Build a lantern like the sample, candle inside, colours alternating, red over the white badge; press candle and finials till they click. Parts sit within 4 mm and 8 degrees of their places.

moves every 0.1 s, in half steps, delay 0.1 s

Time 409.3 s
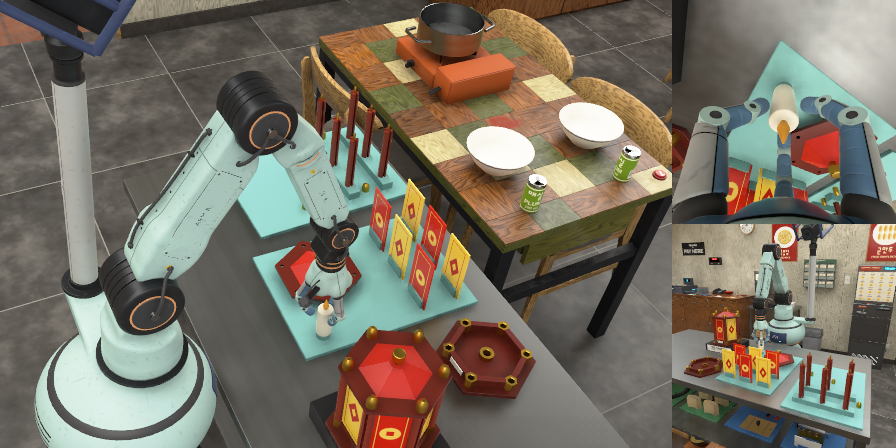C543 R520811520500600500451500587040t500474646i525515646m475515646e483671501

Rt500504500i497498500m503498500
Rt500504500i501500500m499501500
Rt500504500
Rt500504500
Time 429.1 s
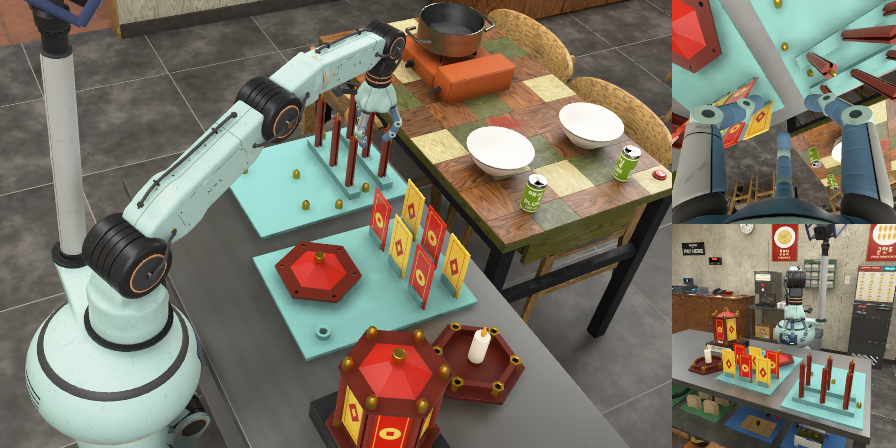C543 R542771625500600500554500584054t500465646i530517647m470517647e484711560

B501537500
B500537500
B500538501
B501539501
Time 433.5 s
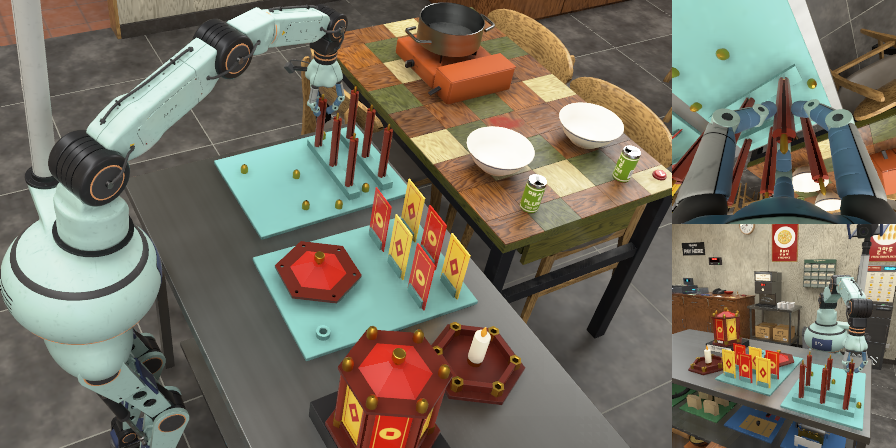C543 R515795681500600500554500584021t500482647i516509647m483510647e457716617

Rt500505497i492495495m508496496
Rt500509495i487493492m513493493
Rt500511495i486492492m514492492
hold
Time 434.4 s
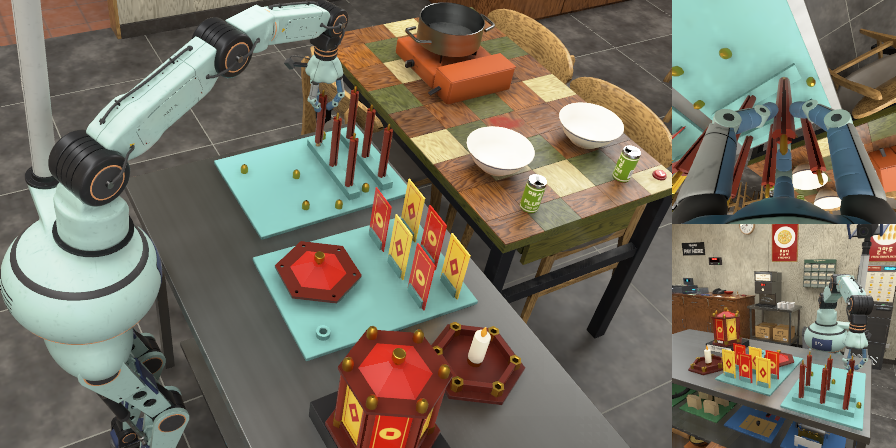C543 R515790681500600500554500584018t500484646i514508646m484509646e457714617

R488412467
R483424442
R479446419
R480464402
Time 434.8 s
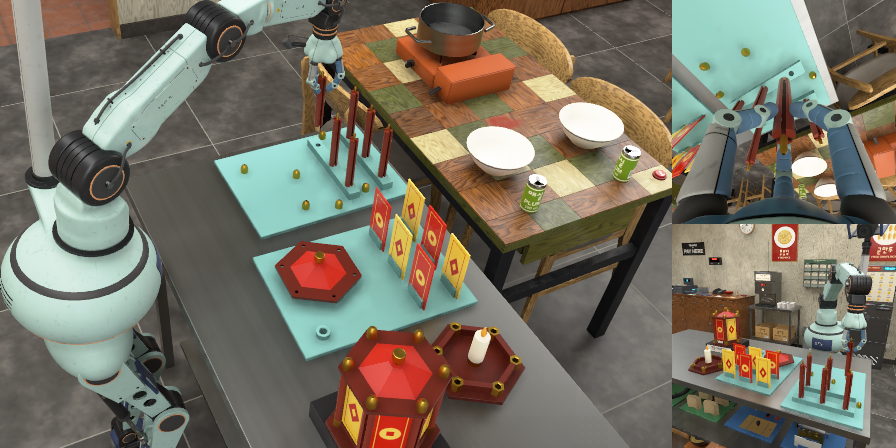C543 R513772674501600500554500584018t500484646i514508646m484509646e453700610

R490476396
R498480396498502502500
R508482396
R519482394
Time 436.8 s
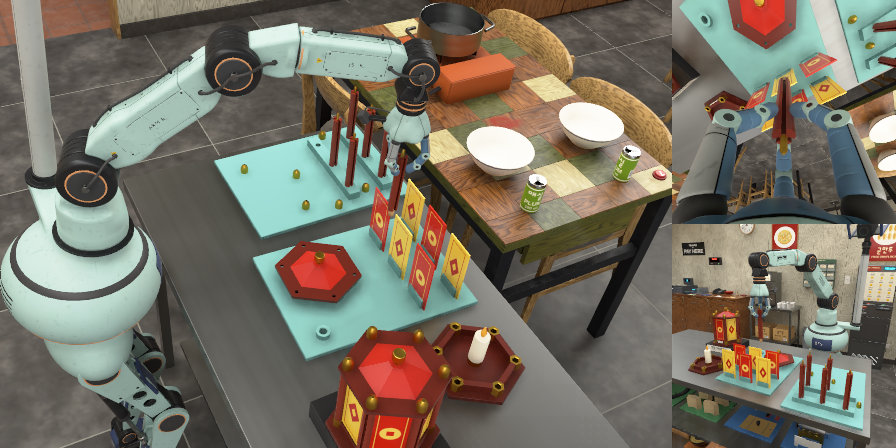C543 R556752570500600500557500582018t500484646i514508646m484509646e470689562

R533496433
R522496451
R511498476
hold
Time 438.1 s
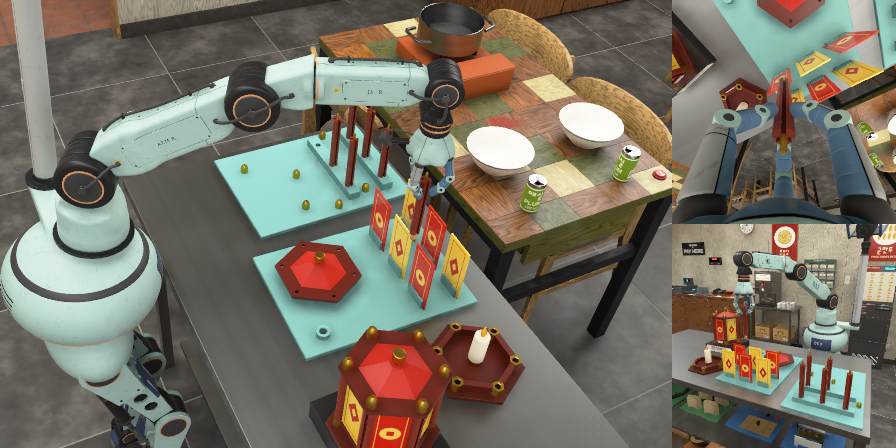C543 R565751552501600499558500581018t500484646i514508646m484509646e479700553

B501479501
B501476501
B500474501
B500471501
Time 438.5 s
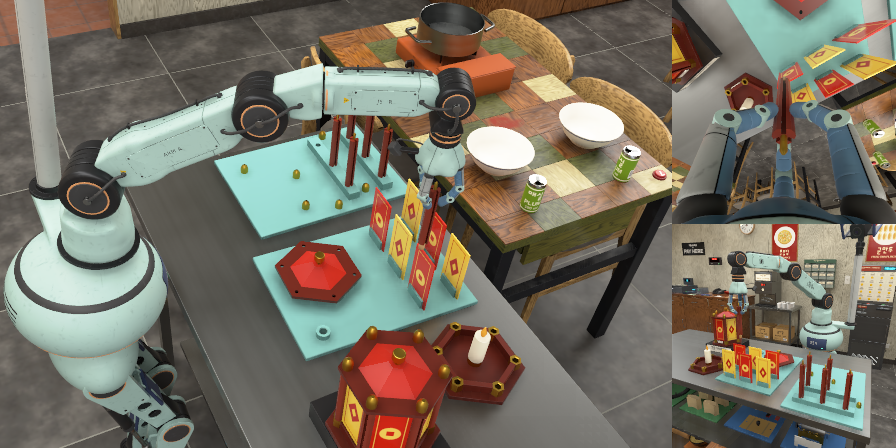C543 R570751545501600499558500582018t500484646i514508646m484509646e483700545

B501468500
B501467500
R502500500 B500465501
B500463502
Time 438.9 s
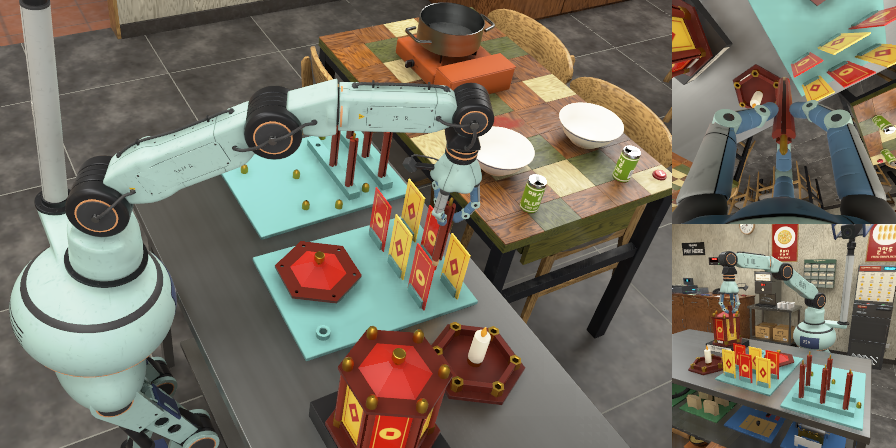C543 R576751533501600499558500582018t500484646i514508646m484509646e490700533

B501462501
B501462501
B500463501
B500463501
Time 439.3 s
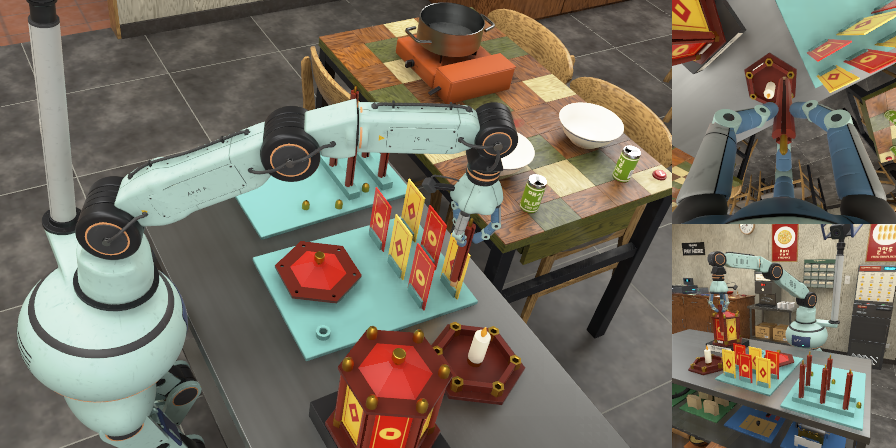C543 R584751519501600499557500582018t500484646i514508646m484509646e498701519

B501464501
B501465501
B500467501
B500469501
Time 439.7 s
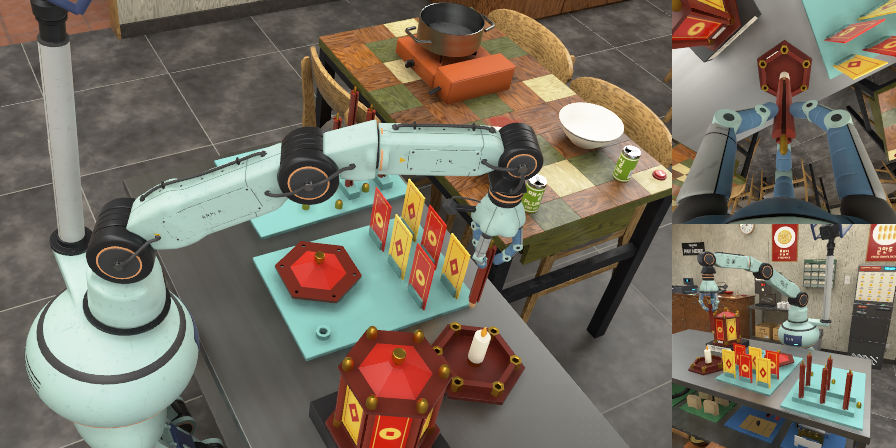C543 R592751505501600499557500582018t500484646i514508646m484509646e506701505

B501472501
B501474501
B500477500
B500480500
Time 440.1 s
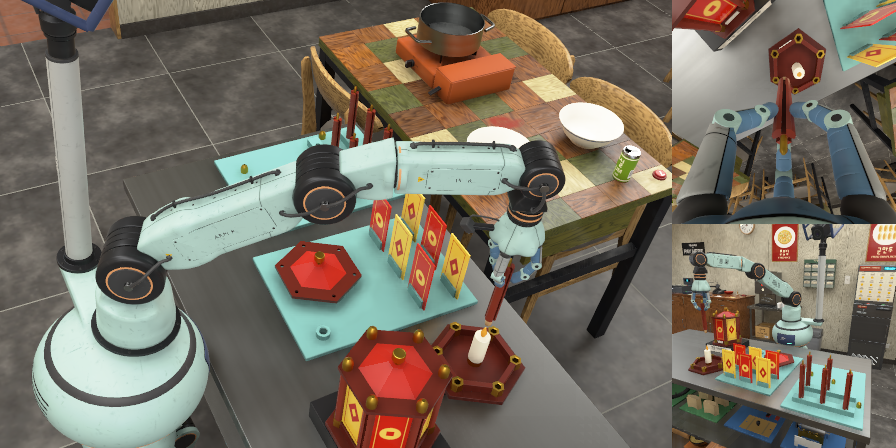C543 R599751495501600499557500582018t500484646i514508646m484509646e512701494

B500484500
B500487501
B500491501
hold
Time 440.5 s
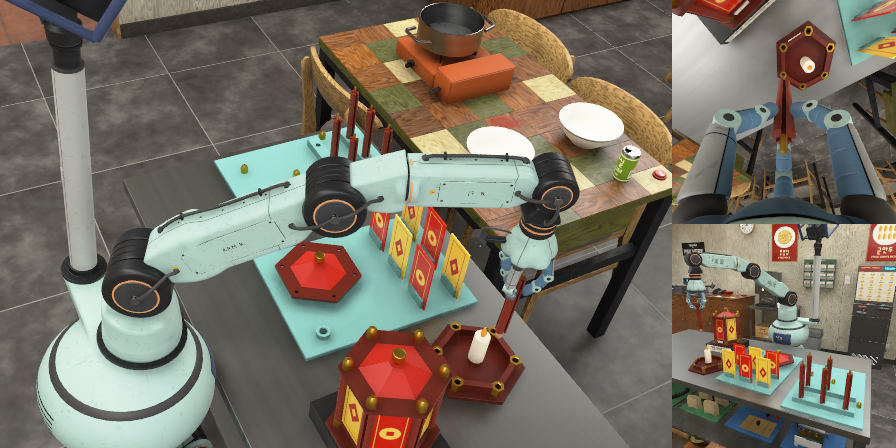C543 R602751488501600499557500582018t500484646i514508646m484509646e516701487

hold
hold
hold
hold
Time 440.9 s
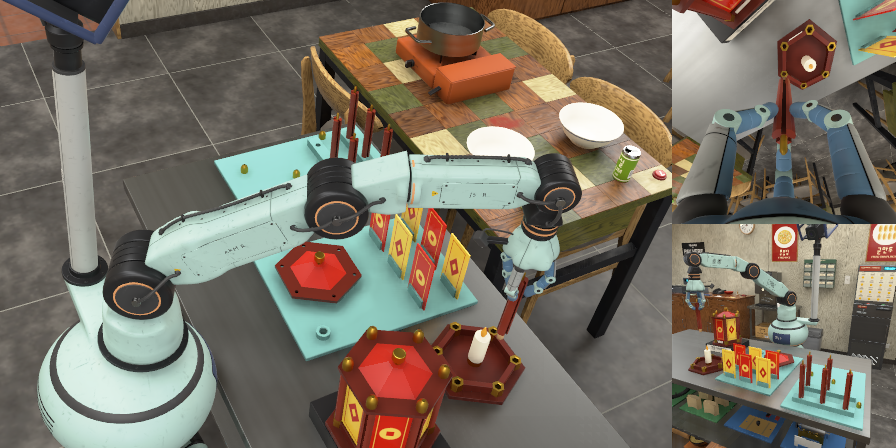C543 R602751488501600499557500582018t500484646i514508646m484509646e516701487

R504516499
R508532500
R515554499
R519572498
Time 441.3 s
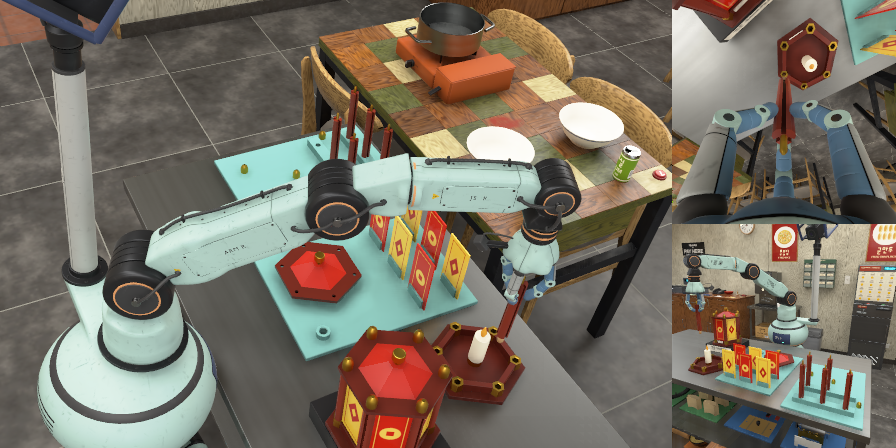C543 R603754488500600499557500582018t500484646i514508646m484509646e517702487

R523582499
R523588499
R521586498
R517580497
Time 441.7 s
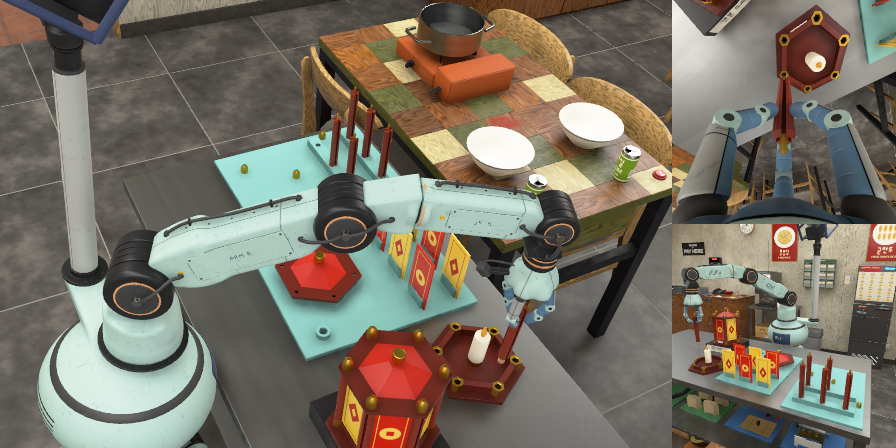C543 R608772487500600499557500582018t500484646i514508646m484509646e521709487

R513562499t500510495i487495494
R506540499
R502520500
hold
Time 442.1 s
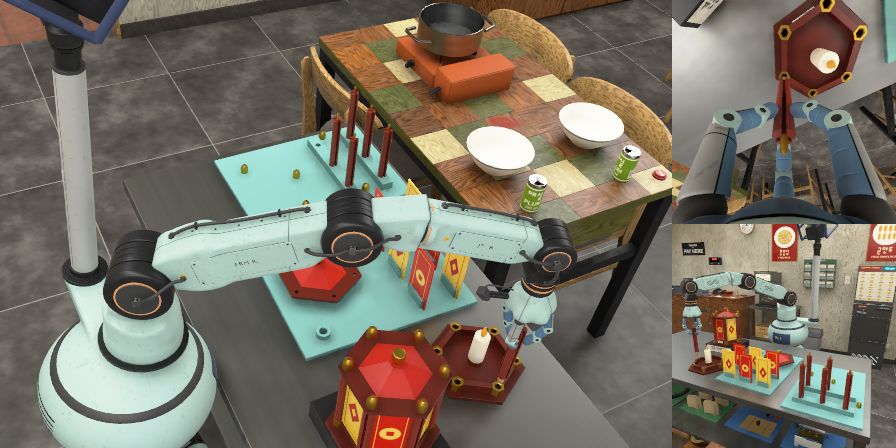C543 R611786487500600499557500582018t500484646i514508646m484509646e524716486

hold
R500504502
R500512502
R500514502
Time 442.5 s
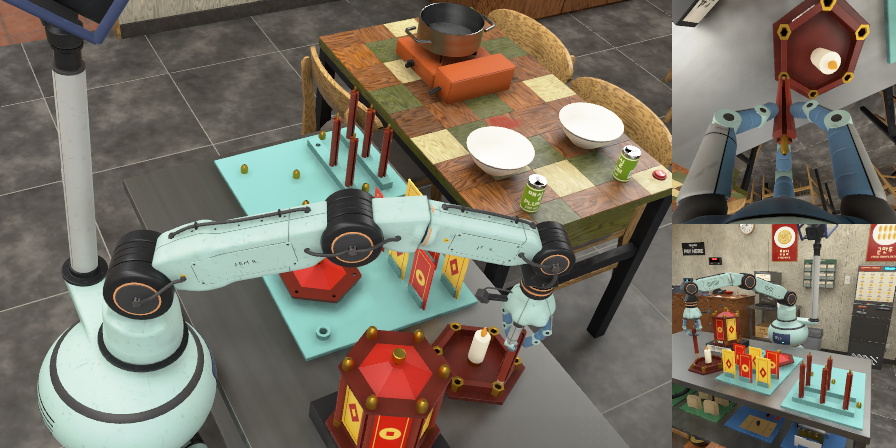C543 R611787487501600499557500582018t500484646i514509646m484509646e524716487

R500512500
R500510500
R500512500
R498516500
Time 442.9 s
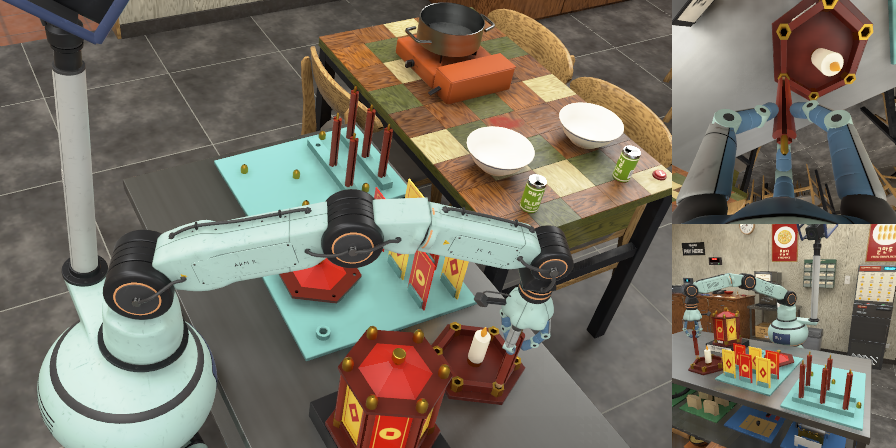C543 R611790487501600499557500582018t500484646i514509646m484509646e524717487

R498520500500500498500
R498520500
R498518500
hold
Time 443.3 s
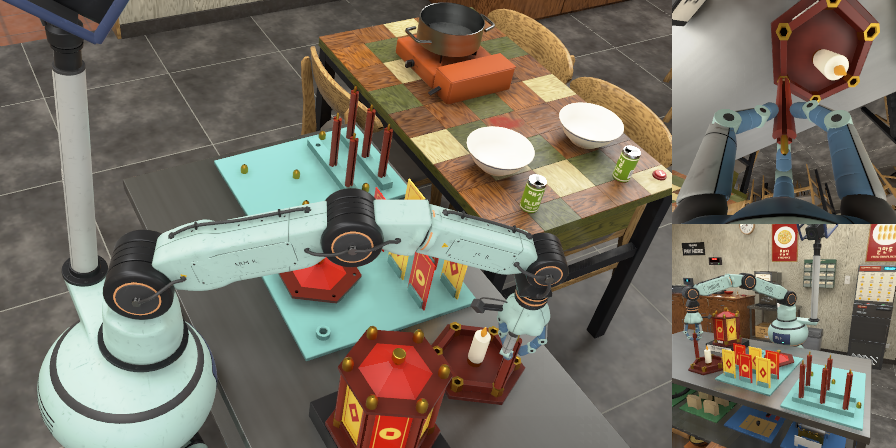C543 R610795487501600500557500582018t500484646i514509646m484509646e524716487

R500502500
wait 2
Rt500505498i493497497m507496497
Rt500501500i499500500m501500500
R500498500t500498500i502501500m498501500
Rt500496500i504502500m497502500
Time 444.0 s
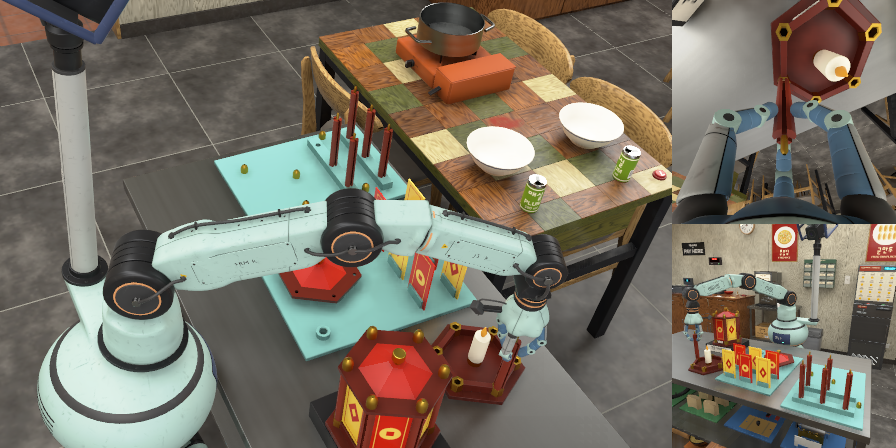C543 R610795487501600500557500582020t500483646i515509647m483510647e524716487

Rt500495500i504502500m496502500
Ri503502500
Rt500497500i503502500m499500500
R500498500t500494500i505503500m497502500
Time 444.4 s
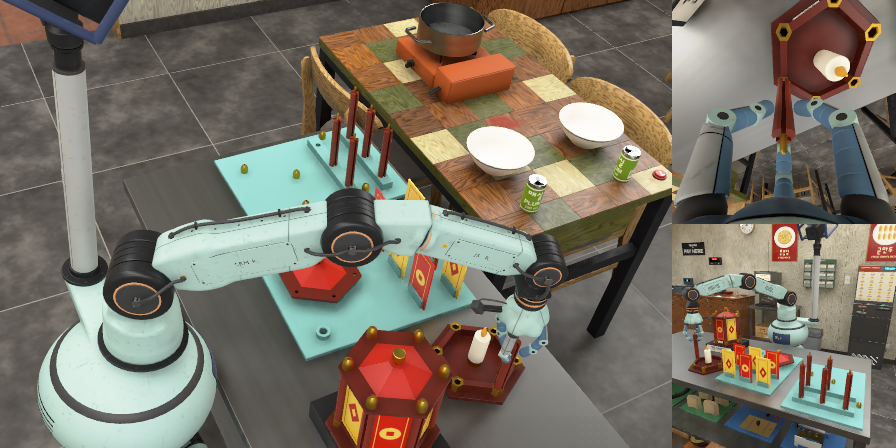C543 R610795487501600500557500582029t500478646i519511647m479512647e524716487

R500482500t500491500i508504500m494504500
R500458500
R500430500
R500410500
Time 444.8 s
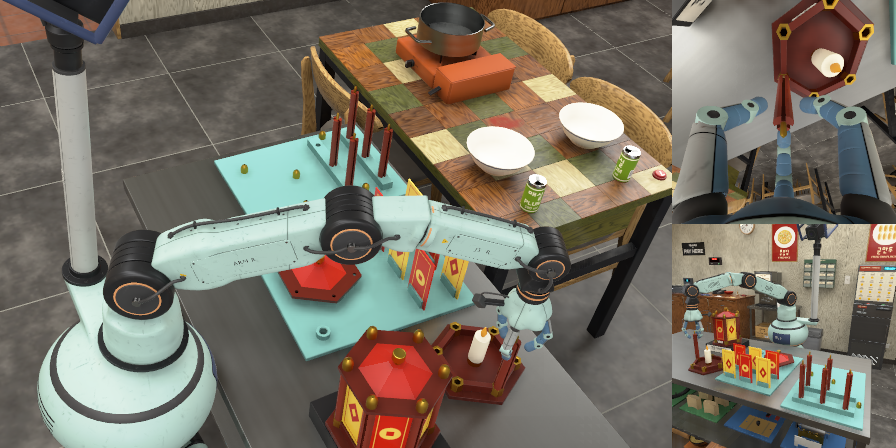C543 R610786487502600500557499582045t500469646i526515647m473515647e523714487

R497404505
R490408516
R479436541
R470464563
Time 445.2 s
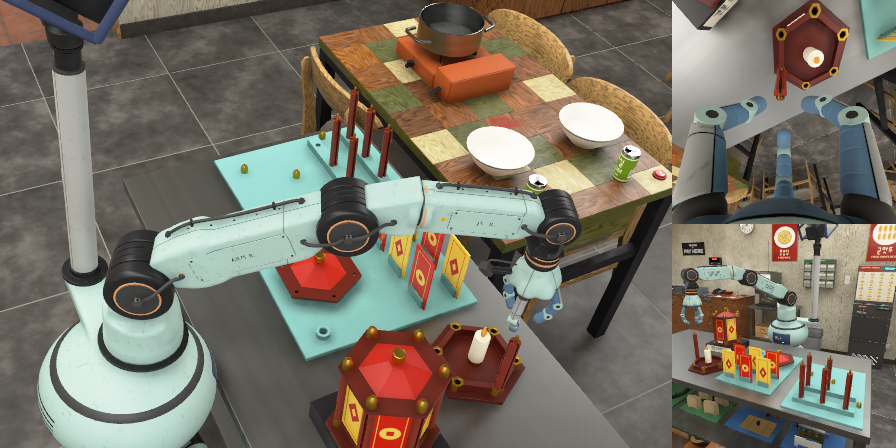C543 R609769490502600500557499582046t500469646i527515647m473516647e521711487

R460486584
R456500595
R452506600
R452508600502498500500
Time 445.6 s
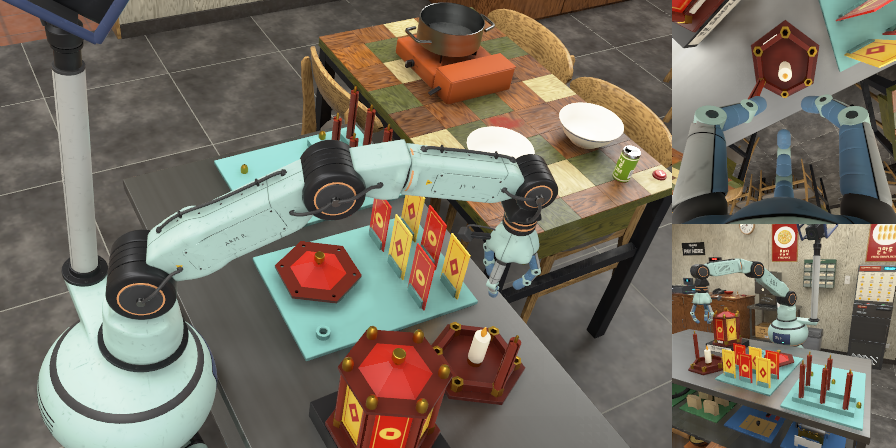C543 R600766509502600499557500582046t500469646i527515647m473516647e514699495

R455506599
R455506599500498502500
R452506600500498502500
R455508599
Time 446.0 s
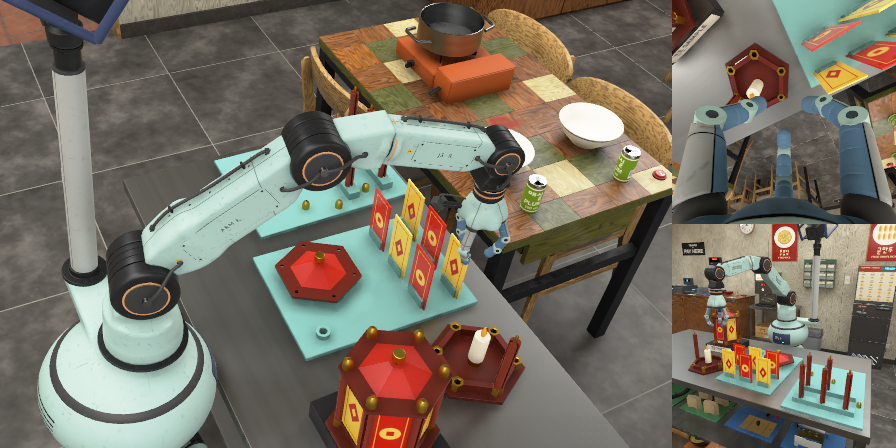C543 R590768531501600499556500583046t500469646i527515647m473516647e507692505

R455506597502498500500
R453508598
R455508599500498500500
R455508599
